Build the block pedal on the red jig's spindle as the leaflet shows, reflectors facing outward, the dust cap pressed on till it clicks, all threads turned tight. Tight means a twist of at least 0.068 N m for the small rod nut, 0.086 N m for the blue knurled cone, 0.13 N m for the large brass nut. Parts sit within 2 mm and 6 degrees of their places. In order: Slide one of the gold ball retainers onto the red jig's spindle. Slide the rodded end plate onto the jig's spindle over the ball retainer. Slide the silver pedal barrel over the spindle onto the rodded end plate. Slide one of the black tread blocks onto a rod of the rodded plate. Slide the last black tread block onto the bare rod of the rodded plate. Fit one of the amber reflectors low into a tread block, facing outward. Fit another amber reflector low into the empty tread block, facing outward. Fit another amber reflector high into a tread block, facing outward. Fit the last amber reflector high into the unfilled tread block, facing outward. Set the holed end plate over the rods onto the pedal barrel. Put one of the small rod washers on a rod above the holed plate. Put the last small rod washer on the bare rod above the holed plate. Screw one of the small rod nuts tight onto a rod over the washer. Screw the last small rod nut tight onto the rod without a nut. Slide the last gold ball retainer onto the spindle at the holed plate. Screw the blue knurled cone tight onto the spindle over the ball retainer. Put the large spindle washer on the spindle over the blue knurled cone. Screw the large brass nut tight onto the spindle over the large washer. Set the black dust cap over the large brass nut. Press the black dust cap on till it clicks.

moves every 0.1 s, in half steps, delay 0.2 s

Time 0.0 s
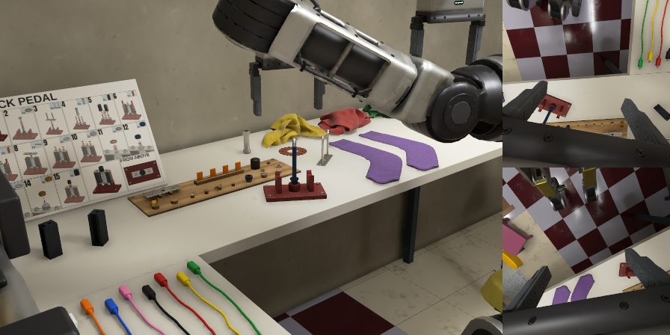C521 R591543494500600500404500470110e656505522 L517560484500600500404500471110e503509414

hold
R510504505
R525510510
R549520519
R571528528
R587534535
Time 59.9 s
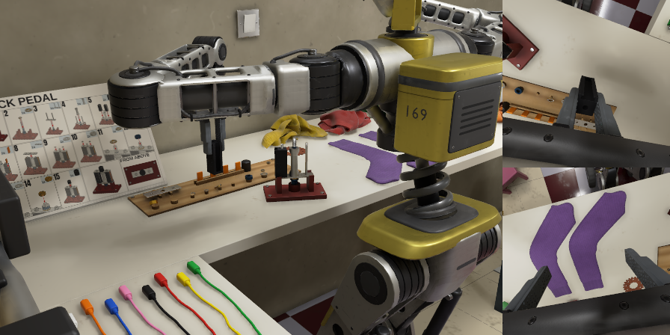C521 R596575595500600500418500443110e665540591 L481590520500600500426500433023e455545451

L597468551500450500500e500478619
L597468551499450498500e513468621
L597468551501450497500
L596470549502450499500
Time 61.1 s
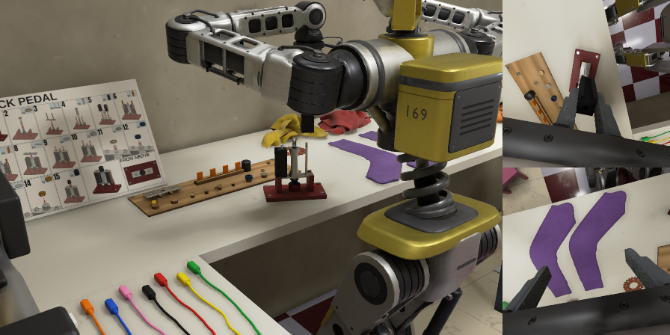C521 R596575595500600500418500442110e665540591 L532578547500600500506500400023e469530514

hold
L500500500
L500502500
L501512502501500497500
L501524502501498497500
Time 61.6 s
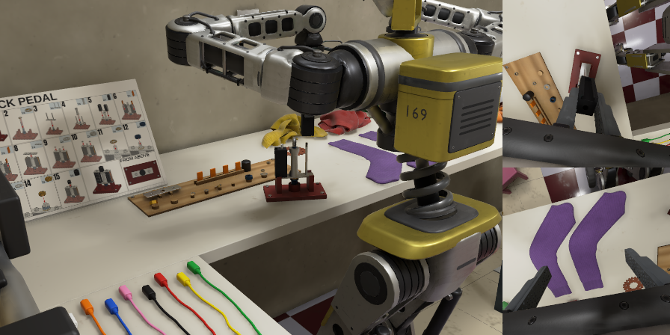C521 R596575595500600500418500443110e665540591 L532579547500600500506500400023e469530514

L501530502
L501530502
L500524500
L500518500
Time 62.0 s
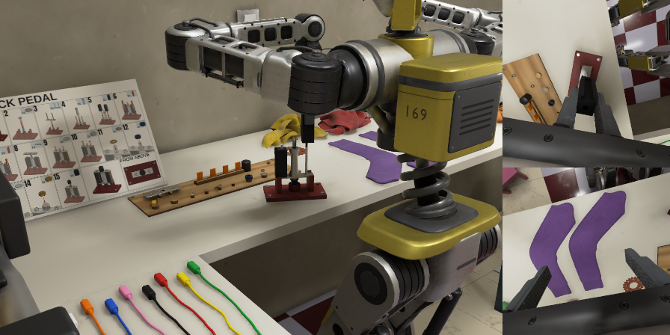C521 R596575595500600500418500443110e665540591 L533585547501600500507500400023e468534514

L500510500
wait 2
L500502500
L500498500
L502496499
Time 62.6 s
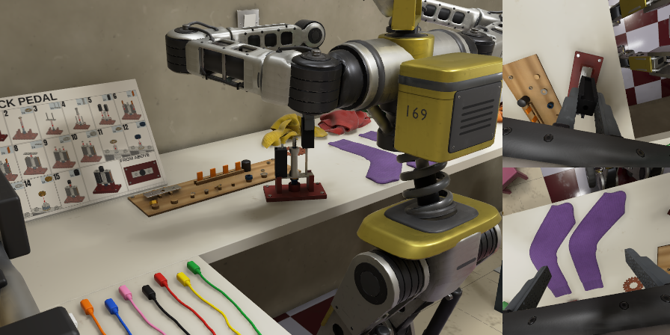C521 R596575595500600500418500443110e665540591 L533587547501600500507500400023e468535514

L501498497
hold
L500504500
L500506500
L500506500
